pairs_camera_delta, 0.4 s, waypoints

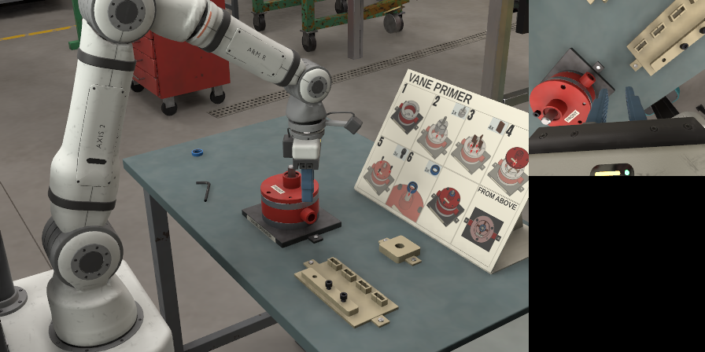R 84 29 1369, 4 89 45, -12 45 -88, 26. Camera 1632, -4 -89 -45

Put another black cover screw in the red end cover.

position x=+24 y=+99 z=-84 rotation rx=-1.3 ry=-22.9 rz=-11.8
